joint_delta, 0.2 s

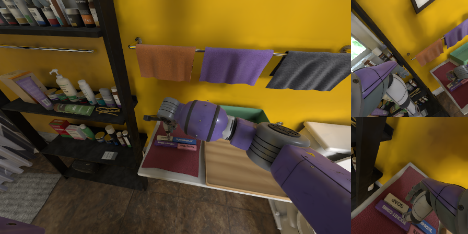R joints 94 5 -84 82 42 -81 71, 521 100 66, -19 -2 -98, 98 10 -19, 32, tips 15 23 125, 24 70 126, 6 70 126, -10 40 66. L joints 34 118 38 105 114 -87 30, 390 322 538, 0 0 -100, -100 0 0, 96, tips 15 12 123, 21 -106 124, 4 -106 125, -13 -107 122. Torso joints 411. Base. Head 9 45. Camera 174 13 534, 70 11 -70, 16 -99 0

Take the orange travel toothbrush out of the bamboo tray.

R516562492580513514472501t500500500i500500500m500500500r500500500 L500501501498501499499500 T499 B500500500 E501500
